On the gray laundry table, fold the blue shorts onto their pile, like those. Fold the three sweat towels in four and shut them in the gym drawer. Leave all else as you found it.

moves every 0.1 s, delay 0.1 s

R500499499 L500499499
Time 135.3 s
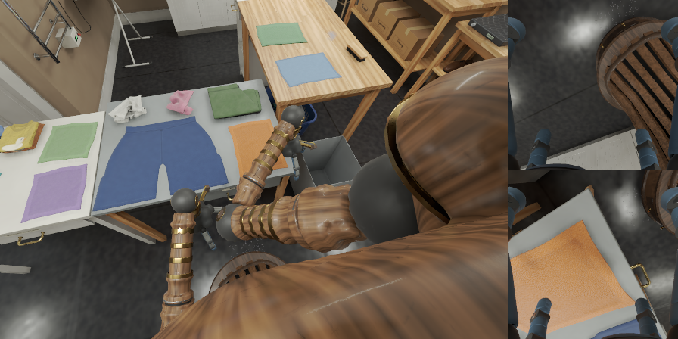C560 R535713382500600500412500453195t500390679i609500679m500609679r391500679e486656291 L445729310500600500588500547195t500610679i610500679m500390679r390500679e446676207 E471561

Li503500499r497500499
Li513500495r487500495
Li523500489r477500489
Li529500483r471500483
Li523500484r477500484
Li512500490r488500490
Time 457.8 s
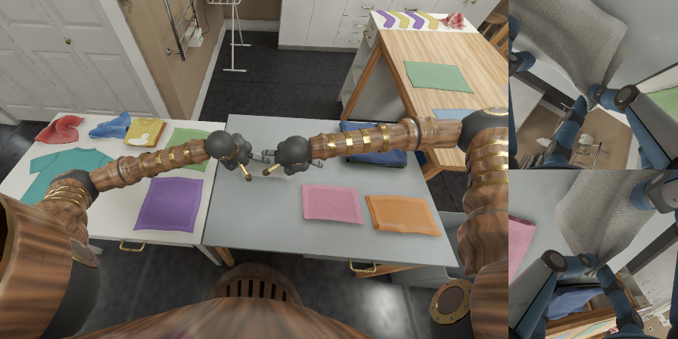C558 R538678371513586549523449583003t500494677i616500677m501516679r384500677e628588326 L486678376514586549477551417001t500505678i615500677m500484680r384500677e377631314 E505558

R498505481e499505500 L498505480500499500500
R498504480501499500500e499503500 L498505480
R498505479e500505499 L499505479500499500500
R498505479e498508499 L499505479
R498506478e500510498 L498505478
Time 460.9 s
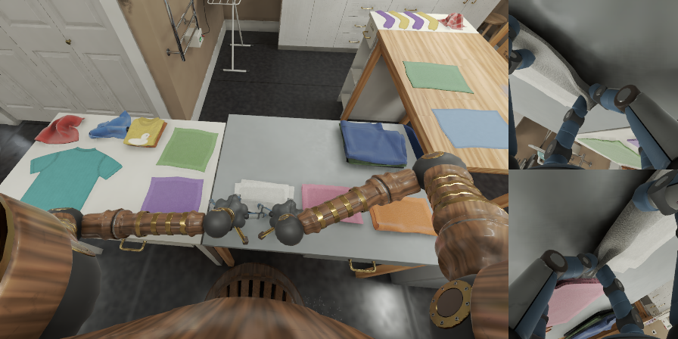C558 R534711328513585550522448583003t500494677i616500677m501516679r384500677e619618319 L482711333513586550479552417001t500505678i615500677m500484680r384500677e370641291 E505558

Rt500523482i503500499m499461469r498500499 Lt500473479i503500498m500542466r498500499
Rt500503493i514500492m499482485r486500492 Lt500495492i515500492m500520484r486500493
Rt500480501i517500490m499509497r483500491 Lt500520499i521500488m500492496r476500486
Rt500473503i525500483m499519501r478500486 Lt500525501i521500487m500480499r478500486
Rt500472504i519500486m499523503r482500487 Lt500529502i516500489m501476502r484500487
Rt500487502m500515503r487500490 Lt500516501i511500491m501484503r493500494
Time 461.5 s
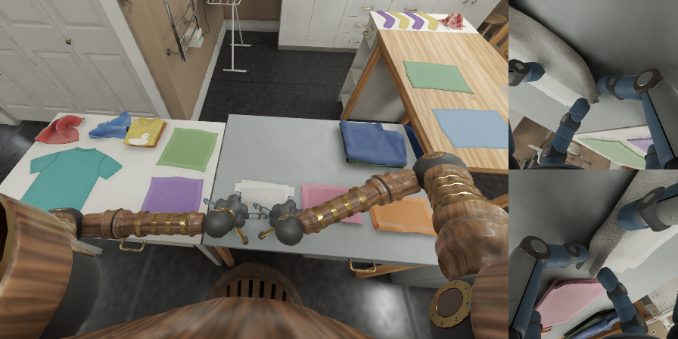C558 R534711328513585550522448583043t500467679i641500661m500530678r361500663e619618319 L482711333513586550479552417040t500530678i640500663m500470677r359500662e370641291 E505558

Rt500497500i505500496m500505501 Lt500505501m500495502r495500496
Rt500501501 Li503500497m500500501
R500500499 Li504500496
Lr498500498
hold
hold
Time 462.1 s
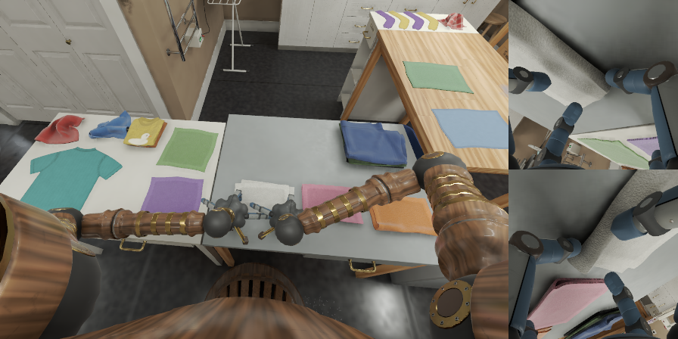C558 R534711328513585550522448583050t500466679i646500657m500535679r354500657e619618319 L482711333513586550479551417050t500535679i643500660m500465679r354500657e370641291 E505558

Rt500499500
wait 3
Rt500499500
hold
hold
Rt500499501
hold
R500500499 Lt500501500
hold
Rt500498500
hold
hold
R500495497t500498501 L499495496
R500488494 L499491493
R502483494499500500500t500500501 L498487492
R504482496498500501500t500501500e509488502 L496484493498500500500
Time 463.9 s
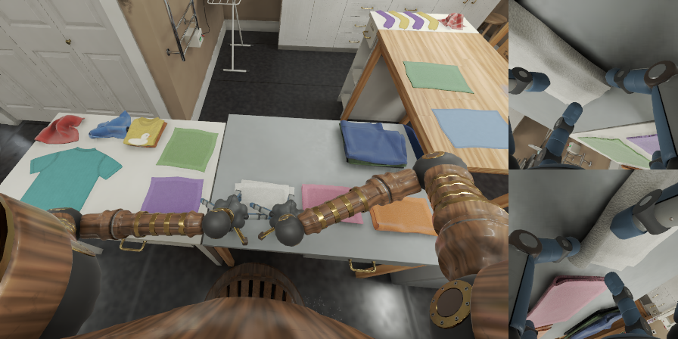C558 R534709327513585550522448583052t500464679i646500657m500535679r354500657e619618319 L482709332513586550479552417050t500535679i643500660m500465679r354500657e370641291 E505558

R508481499495500501500 L494483497495500501500
R512480501492500502500 L492482501492500502500t500499500
R517481502490500503500 L489481503490500503500
R520482503489500503500 L487482503489500503500e495488510
R523484502489500503500 L484484503489500503500e494487509
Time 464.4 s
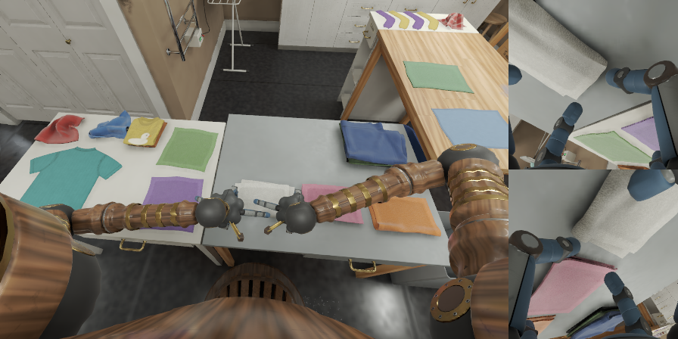C558 R539699326510591540523459588051t500465679i646500657m500535679r354500657e630607317 L478700330511591540477542412050t500535679i643500660m500465679r354500657e367638293 E505558

R525487503489500503500 L482485504489500503500
R525490503488500503500e527463485 L481487505489500503500
R525491503489500503500e524462486 L481489507489500503500
R525492503489500503500e522468483 L482492508489500503500
R523494503490500503500e518473484 L482493508490500503500
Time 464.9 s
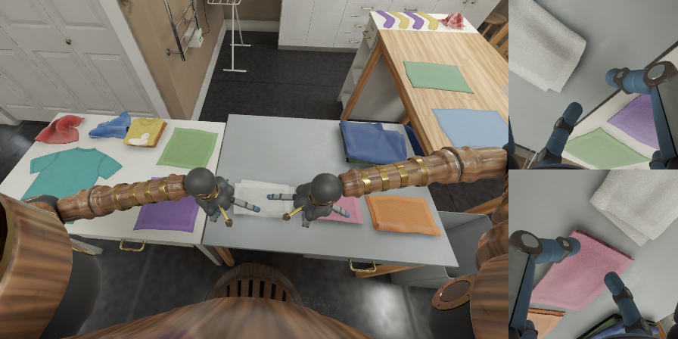C558 R552692327505598520524479595051t500465679i646500657m500535679r354500657e646587309 L468693333506598520475521405049t500534679i643500660m500465679r354500657e362631296 E505558

R522495502491500502500 L483494508491500503500
R520497502492500502500 L485496507492500502500
R517498502492500502500 L486498506493500502500
R514499501494500502500 L488498505494500502500
R509499501497500501500 L494498503
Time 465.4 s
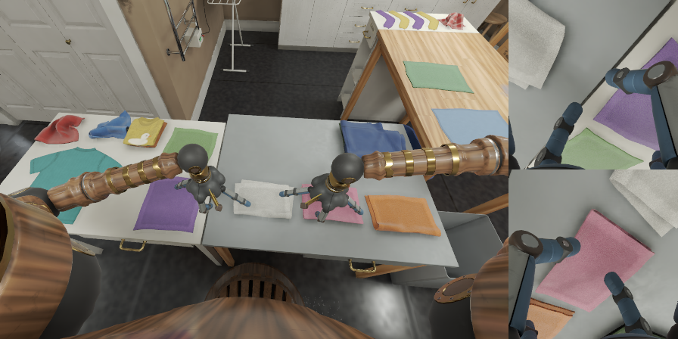C558 R563690328500600503525497597051t500465679i646500657m500535679r354500657e654575301 L459690336502600503475504403049t500534679i643500660m500465679r354500657e360626299 E505558

hold
L500500499
hold
hold
hold
R497499501499500500500 L501499502500496501500
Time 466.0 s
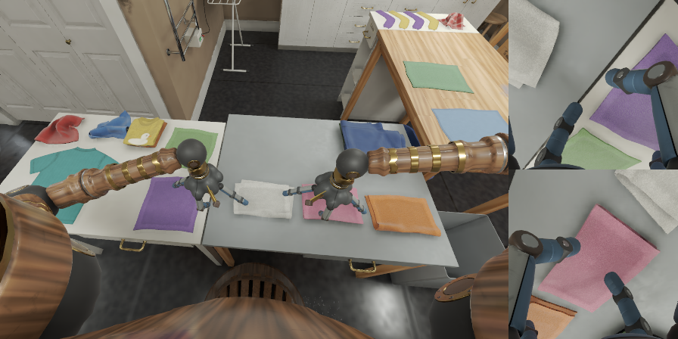C558 R565690328499600500525500597051t500465679i646500657m500535679r354500657e655574299 L457690337501600500475501403049t500534679i643500660m500465679r354500657e360625299 E505558

R494500503 L502499506500492501500
R493500504498499500500 L503500508500490501500
R492500505 L504501508501489501500
R492500505498499501500 L504500508501488501500
R491500505498499501500e492500511 L504500509501487501500
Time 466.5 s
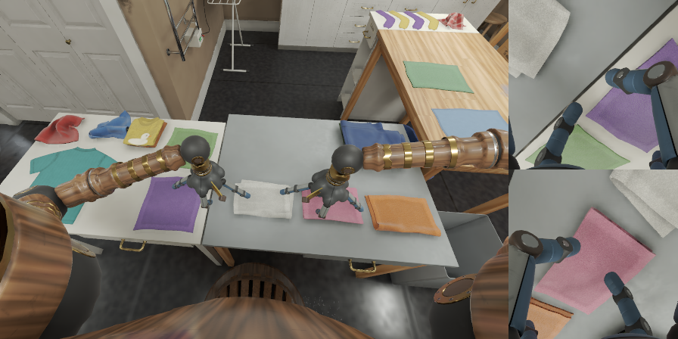C558 R563690330499600498524502597051t500465679i646500657m500535679r354500657e652574303 L458690341499600501489500401049t500534679i643500660m500465679r354500657e363628300 E505558

R490500506498499501500e490500513 L505500510501486501500e508500512
R490501507498498500500 L505501510500485501500e506492519
R489502507498498501500 L505501511500484501500e508496516
R489502508498499501500 L506501512501484502500e509497515
R488502507498499501500 L506501512501483502500e509494517
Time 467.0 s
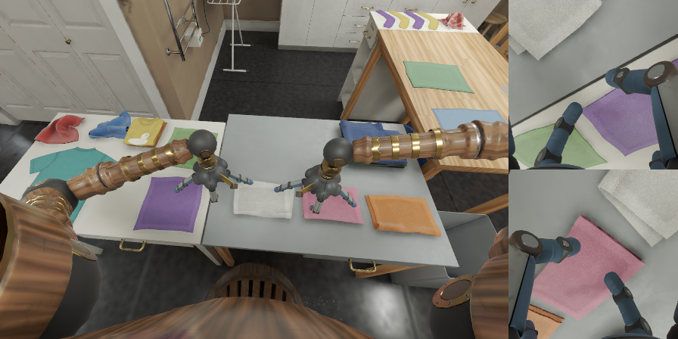C558 R557691334498600493521507598051t500465679i646500657m500535679r354500657e646576310 L461691347496600500520501402049t500534679i643500660m500465679r354500657e369628308 E505558

R489502507498498501500 L506502512501482501500e510496516
R488503507497498501500 L507502512501482501500e509493518
R487503508497498501500 L508502512501482501500e511494518
R487504508497498501500 L508502513501482501500e514502512
R488504508 L508503512501482501500e516508508
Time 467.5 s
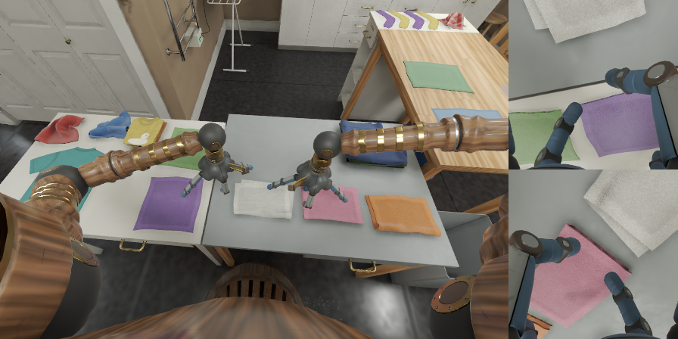C558 R551693339497599488518512598051t500465679i646500657m500535679r354500657e641578315 L465692354493600499549503413049t500534679i643500660m500465679r354500657e373626315 E505558

R487504508498499501500 L508504511501481502500e514498514
R487504507497498501500 L509504511501481502500e513494516
R487505507497498501500 L509505511501482501500e515502511
R488505507498499501500 L509507510501482501500e516510505
R488505507498499501500 L508508509501482501500
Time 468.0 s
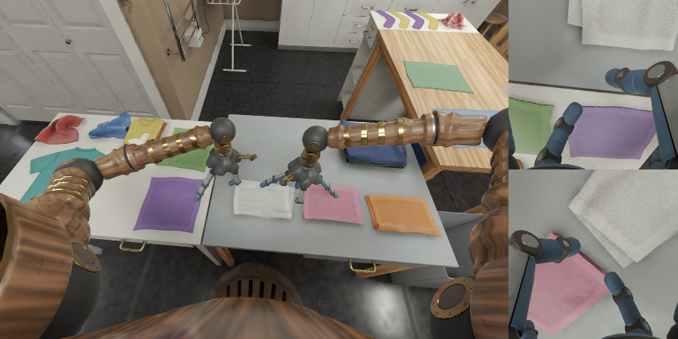C558 R544696343496598482514518597051t500465679i646500657m500535679r354500657e634582321 L469695361491600497577506436049t500534679i643500660m500465679r354500657e381627321 E505558

R489506507498498501500 L508508508501483501500
R489507505497498501500 L507508507501483502500
R490507505 L507509507501483502500
R491508505498499500500 L507509506501484501500e514508502
R492508504498498501500 L507509505501485501500
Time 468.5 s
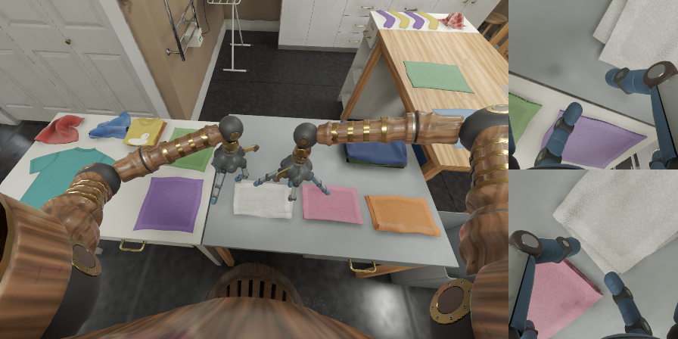C558 R537699347495597477512523597051t500465679i646500657m500535679r354500657e628587326 L474700366489599494594509466049t500534679i643500660m500465679r354500657e389634321 E505558

R492507504498498501500 L506508504501486501500
R492506504 L505508504501488501500
R493506503 L505507503501492501500
R494507502 L505506503
R495506502 L504506502
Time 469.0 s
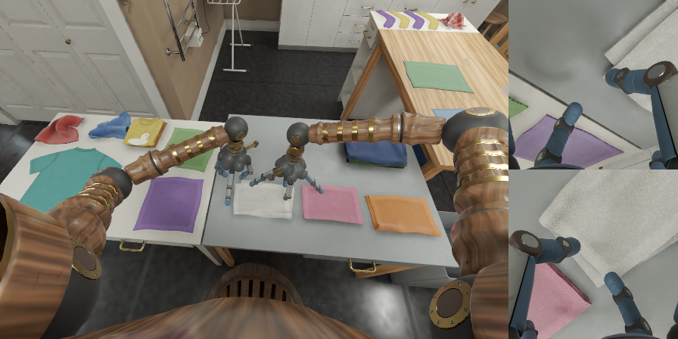C558 R533704349495596474509526596051t500465679i646500657m500535679r354500657e623591328 L477705368488599492599511489049t500534679i643500660m500465679r354500657e395638321 E505558

R496505502 L504506502
R497502501
hold
hold
hold
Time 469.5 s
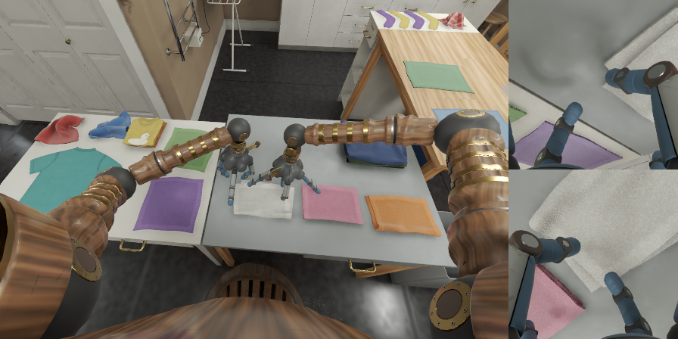C558 R531706350495596474509526596051t500465679i646500657m500535679r354500657e621593329 L479707370488599493599511490049t500534679i643500660m500465679r354500657e397639321 E505558

R500502499 L501503499
R500506499e497503501 L501507499
R500508499e497504501 L502510499e502501501
R500508499500500501500e497506500 L502510499e503501501
R500508498 L501509498500500499500e503502500
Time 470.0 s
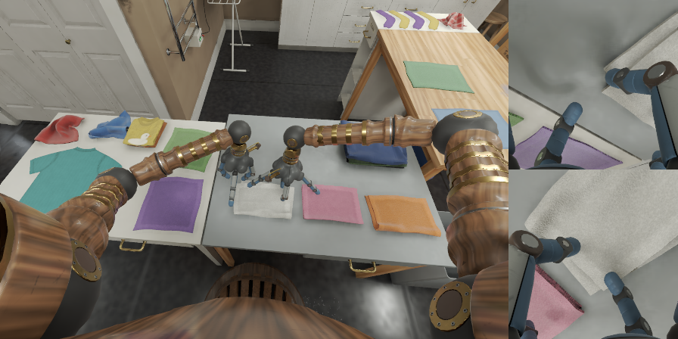C558 R531709350494596474509526596051t500465679i646500657m500535679r354500657e620594329 L479711370488599493599511490049t500534679i643500660m500465679r354500657e398640321 E505558

R501507498 L501507498
R500504499 L500504499
hold
Lt500501500
L500499499
hold
R500500499
R500501498 L500500499
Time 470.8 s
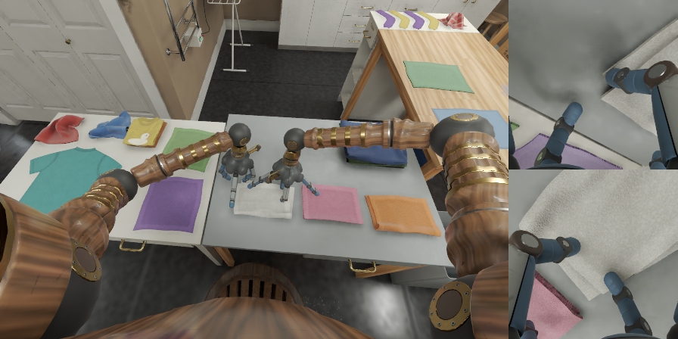C558 R531711350494596474509526596050t500465679i646500657m500535679r354500657e620595329 L480713369489599493599510490050t500535679i643500660m500465679r354500657e398640320 E505558

R500502498
hold
R500502498
L500500499
R500502498m500501501
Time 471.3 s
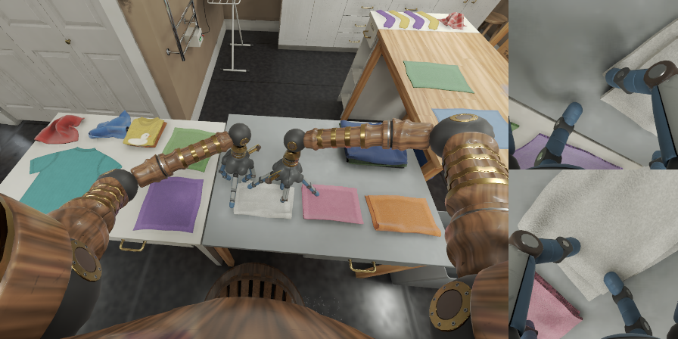C558 R531712350494597475509526596050t500465679i646500657m500534678r354500657e620596329 L480714369489599493599510490050t500535679i643500660m500465679r354500657e398640320 E505558

Rm500502502
hold
Rm499503502
R501502498m499504502
R502502498
R504501497m499505502 Lt500501501
R505501497
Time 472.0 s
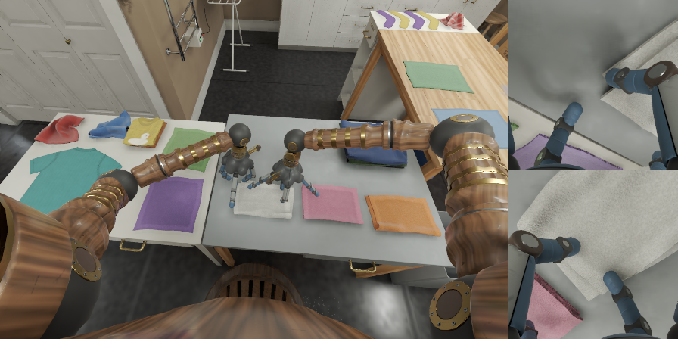C558 R532712350493597475509525596048t500465679i646500657m501533678r354500657e620596329 L480714369489599493599510490050t500535679i643500660m500465679r354500657e398641320 E505558

R506502497m498506503 L500500499
R506502497m497506503
R506501497m496506503
R507501498m494507503
R507502498
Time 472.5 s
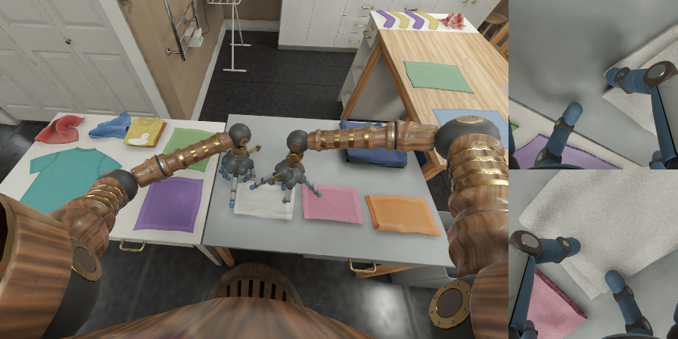C558 R534712349493597475509525596049t500465679i646500657m503533679r354500657e622596327 L480714370490599493599510490050t500535679i643500660m500465679r354500657e398641320 E505558

R507502498m493507502
R507502497m492507502 Lt500499499
R507502497
R507502498m491507503 L499499499
R506502498m490507503 Lt500498499
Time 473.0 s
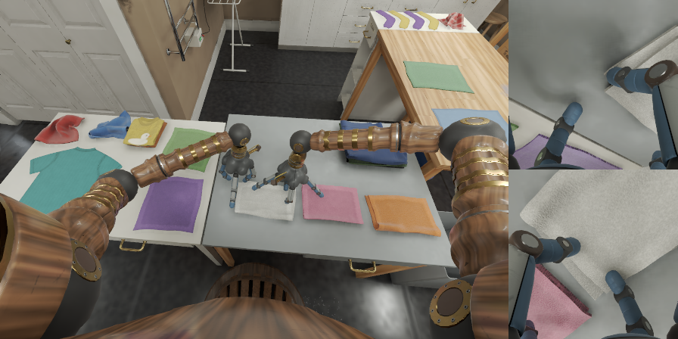C558 R536712349493597475508525596050t500465679i646500657m503534678r354500657e624595326 L480714369490599493599510490051t500537679i643500660m500465679r354500657e398641320 E505558

Lt500497499
Rm492508503 L500500500
Rm495508503
Lt500500501
Rm497508503
Rm498508503 L500495499t500501500
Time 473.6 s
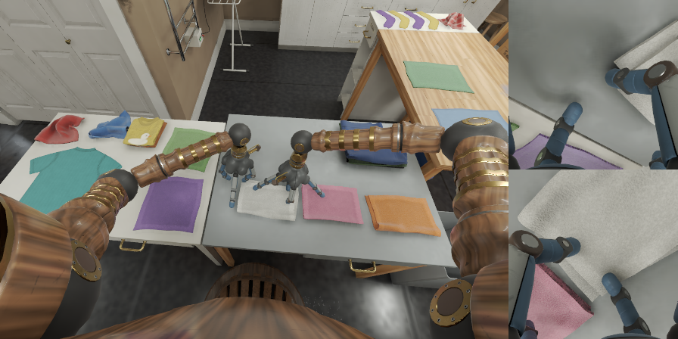C558 R537712349493597475509525596050t500465679i646500657m497534678r354500657e625595325 L480714370489599493599510490049t500534679i643500660m500465679r354500657e398641321 E505558

Rm498509503 L501491500
Rm499509503 L503490500
L506491499
Rm500509504 L510494498
L512498498
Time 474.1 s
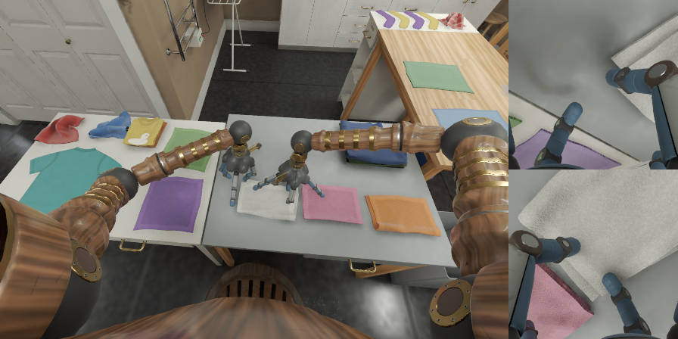C558 R537712349493597475509525596050t500465679i646500657m498534678r354500657e625595326 L481710370489599493599510490050t500535679i643500660m500465679r354500657e399640322 E505558

L510503498
Rm500509504 L506506499
Rm500510503 L503507499
Rm501510503 L501508499e503499502
L500508499500500500500
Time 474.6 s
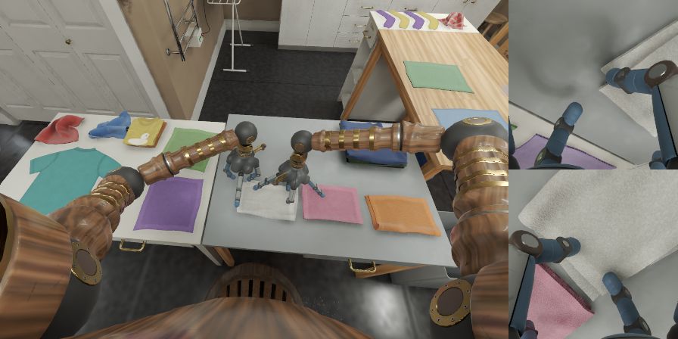C558 R537712349494597475509525596050t500465679i646500657m498534679r354500657e625595326 L485712369489599492599510490050t500535679i643500660m500465679r354500657e403641323 E505558

L500507499
L500504499
Rm501510504
R500502499m501510504 Lt500501501
Rm502510504
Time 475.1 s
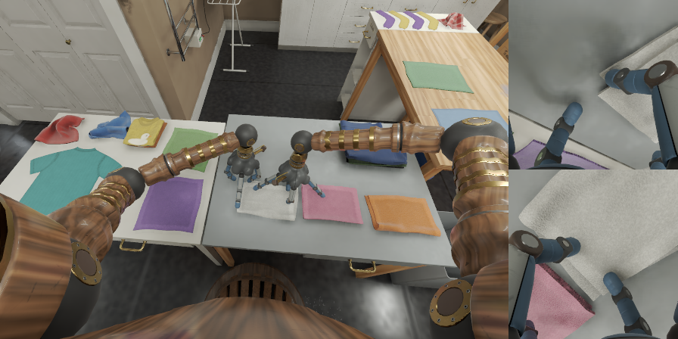C558 R538712349494597475509525596050t500465679i646500657m499534679r354500657e625595326 L486714370490599492599510490048t500533678i643500660m500465679r354500657e403641323 E505558

Lt500502502
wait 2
Rm502511504 Lt500503502
hold
R500502499
R502502499 Lt500504501
R503502499
R503502499
R504502499 Lt500504502
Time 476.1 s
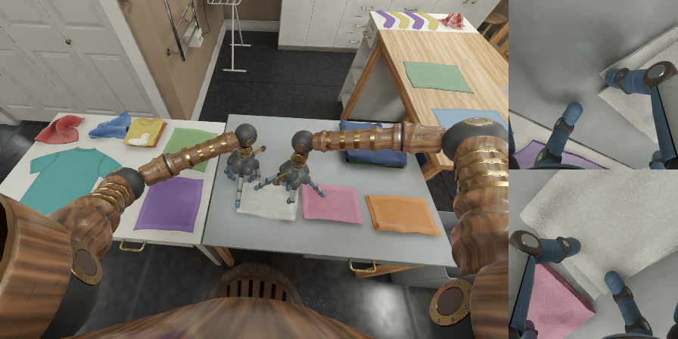C558 R538712349494597475509526596050t500465679i646500657m502534679r354500657e625595325 L486714370490599492599509490049t500534679i643500660m500465679r354500657e402641323 E505558

R504502498
R505502498m497511504
R506502499m495511503
R506503499m494511503
R506503498m493510503
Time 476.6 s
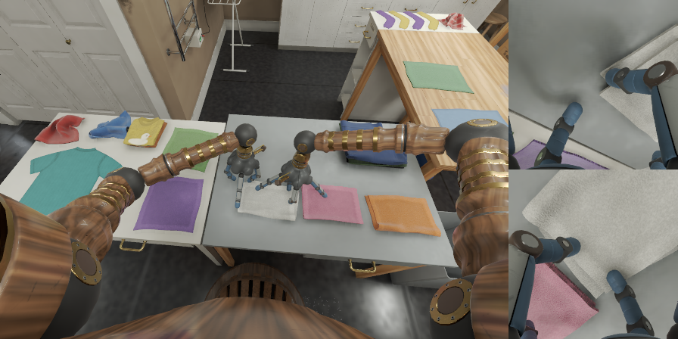C558 R540712349493597475509525596051t500465679i646500657m505535679r354500657e627595324 L486714370490599492599509490049t500534679i643500660m500465679r354500657e403641323 E505558

R506503498m492510503
R506503498m491509503
R506503498m489509503
Rm488508503
R504503499
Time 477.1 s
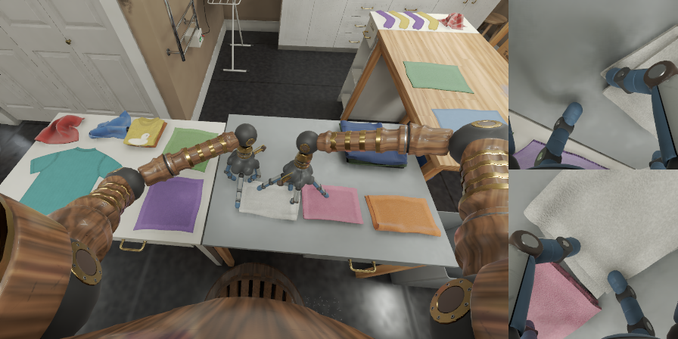C558 R542712349493597475508525596052t500465679i646500657m505537679r354500657e628595323 L486714370490599492599509490050t500535679i643500660m500465679r354500657e403641323 E505558

Rm487507503
Rm486507503
hold
Rm487507502
Rm487507502
R504503498m487506502 Lt500502501
R505503498m487506502 L499504499
R505503498 L499505499
R506503498
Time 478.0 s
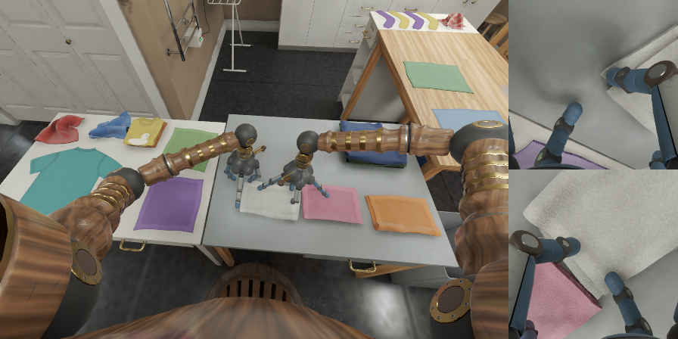C558 R542712349493597475508525596051t500465679i646500657m500536679r354500657e629595323 L486714370490599492599509489050t500535679i643500660m500465679r354500657e403641322 E505558

R506502498 Lt500502501
R506502498m490505502
R505502498
R505501499m492505502
R505501499m494505501
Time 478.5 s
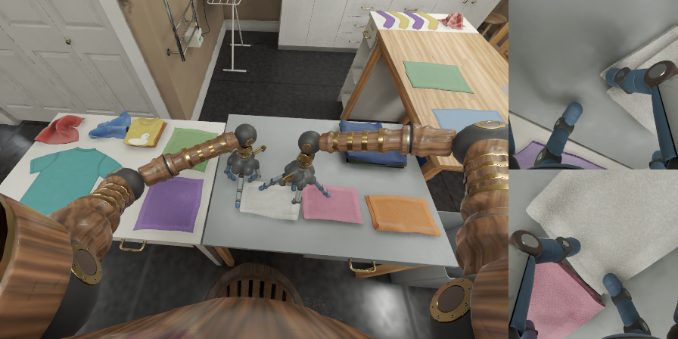C558 R544712349493597475508525596051t500465679i646500657m496536679r354500657e629595322 L486714370491599492599509489050t500535679i643500660m500465679r354500657e402641322 E505558

R504500499
Rm497504501
R501498499m498504501
R501495499m500503501
R501492499m501502501 L498497499
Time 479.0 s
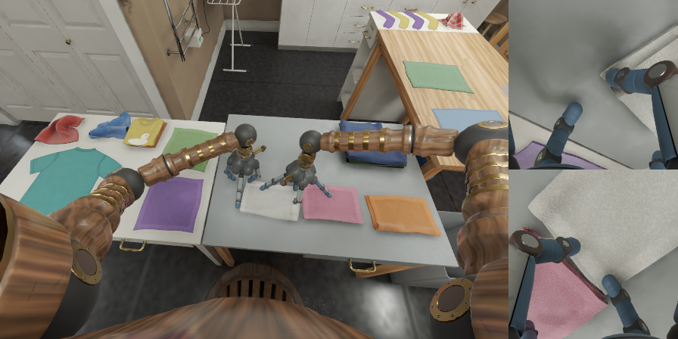C558 R545711348493597475509526596053t500465679i646500657m494538680r354500657e630594322 L486714370491599492599509489050t500535679i643500660m500465679r354500657e402641322 E505558

R501489498m502500501e501492502 L497489499
R502485497m504498500e502489502 L496483499
R503482497m504496499 L495479499t500499500
R505481496502500499500m503497498 L493477499500501500500t500498499e494491506
R506481494505500498500 L491476498500502500500e490490504
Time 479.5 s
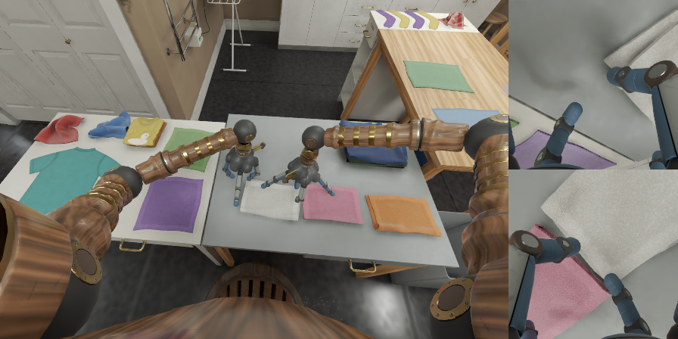C558 R546703347494597475509526596052t500465679i646500657m499536680r354500657e633587321 L484707369489599492599510489051t500536680i643500660m500465679r354500657e400639323 E505558

R508481492506500498500m501499499 L487477494501505499500e485492499
R510482490506500498500 L484479490501508497500e480493494
R511483488506500498500 L482481488501510497500
R511485487506500498500 L481483486501510497500
R512488485505500499500 L481486486501509497500e473486493
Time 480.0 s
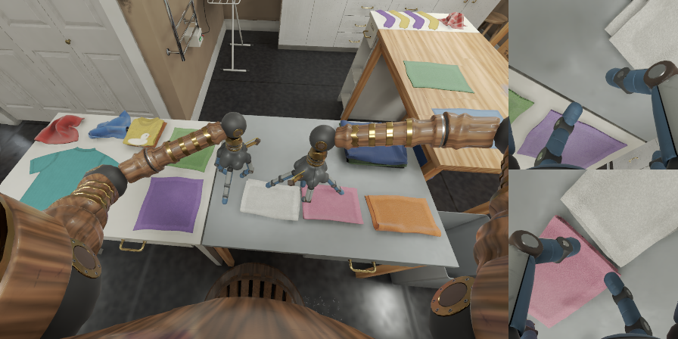C558 R551695344497599485510515598051t500465679i646500657m500535679r354500657e639579317 L477696366492600496597507478050t500535679i643500660m500465679r354500657e390636321 E505558

R513489485505500499500 L481488486501509497500e470477498
R512491486505500498500 L482489486501508498500e473480495
R511492487505500498500 L483491487500508498500e479489490
R509494489504500498500 L485493489500507498500e483494489
R508495490503500499500 L487494490500505498500e485496490
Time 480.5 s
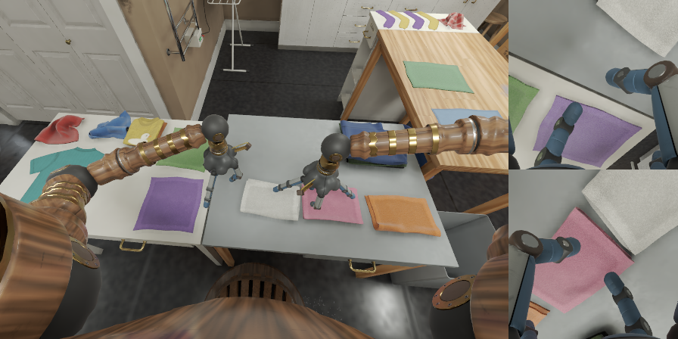C558 R558689337500600496510504599051t500465679i646500657m500535679r354500657e647573310 L467690359497600500592502462050t500535679i643500660m500465679r354500657e375628315 E505558

R505497494502500499500 L492496494500503499500
L498499497
hold
hold
E501500
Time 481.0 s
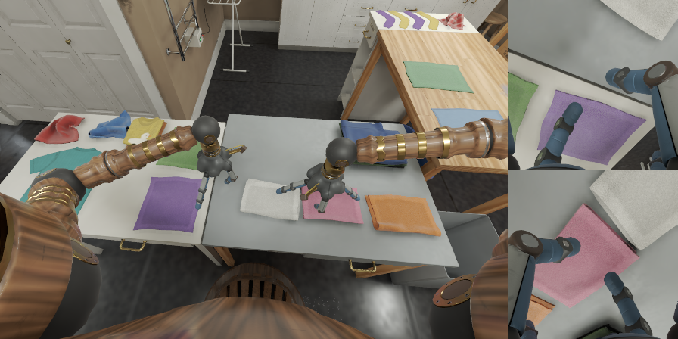C558 R560688335501600499510501599051t500465679i646500657m500535679r354500657e649572308 L464688357499600500590501457050t500535679i643500660m500465679r354500657e371626313 E505558

E513500
E536502
E567503
E598505
E625506
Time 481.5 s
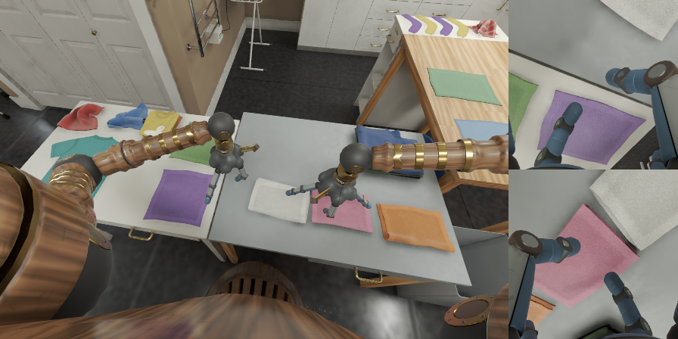C558 R577688322501600499528501596051t500465679i646500657m500535679r354500657e660572280 L487688361499600500581501442050t500535679i643500660m500465679r354500657e387626334 E515559

E644507
E654508
E654508
E645507
L499499500 E626506
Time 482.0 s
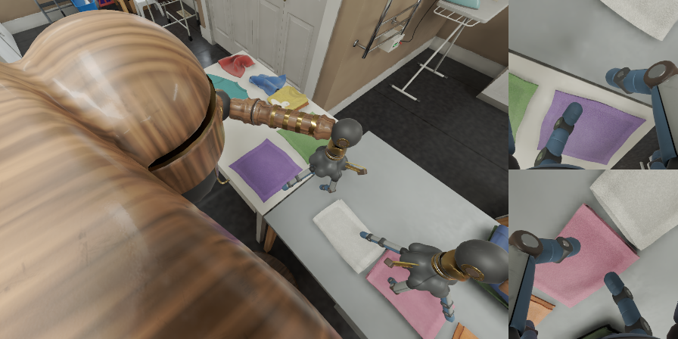C560 R616687251500600498583501555051t500465679i646500657m500535679r354500657e652571166 L572687339499600501524501403050t500535679i643500660m500465679r354500657e479626384 E556561

E599505
E566503
hold
hold
hold
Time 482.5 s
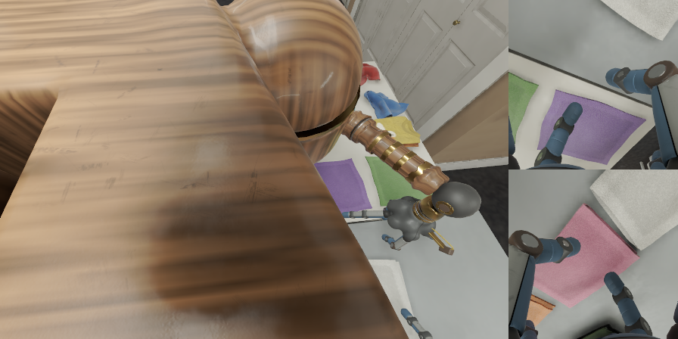C562 R610687192499600499600501507051t500465679i646500657m500535679r354500657e599571100 L615687291500600501473501404050t500535679i643500660m500465679r354500657e555625375 E585562

hold
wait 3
E494500
E478499
E452498
E423496
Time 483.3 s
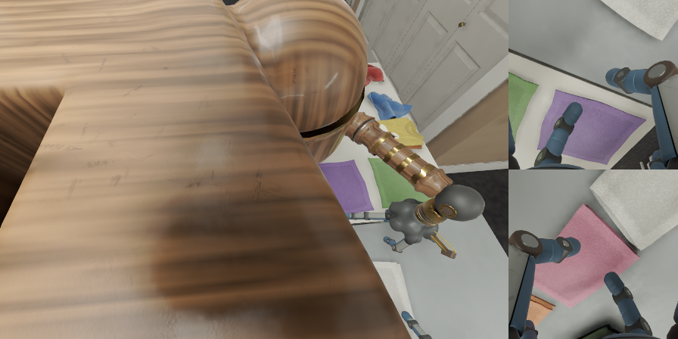C561 R610687193499600499600501508051t500465679i646500657m500535679r354500657e600571101 L614687292499600501474501403050t500535679i643500660m500465679r354500657e554625375 E584562

E395494
E371492
E352491
E340491
E333491
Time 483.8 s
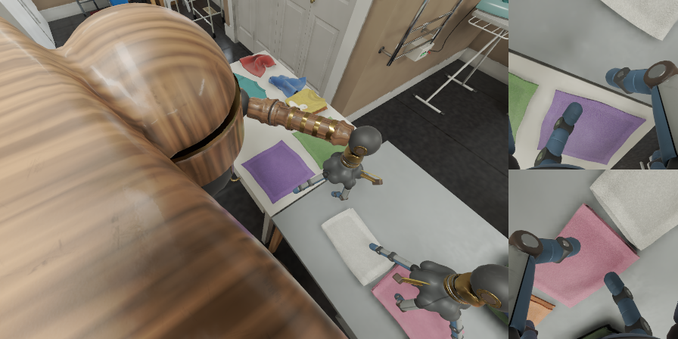C559 R612687269500600498574501567051t500465679i646500657m500535679r354500657e660571190 L555687349499600501539501408050t500535679i643500660m500465679r354500657e456626379 E547560

E334491
E342491
E357492
E377493
E403494
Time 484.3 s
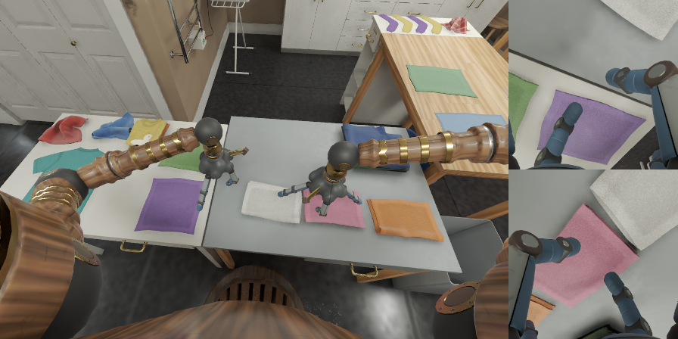C557 R546688342501600499497501600051t500465679i646500657m500535679r354500657e638572327 L448688350499600500595501470050t500535679i643500660m500465679r354500657e362627294 E497557

E432496
hold
hold
hold
hold
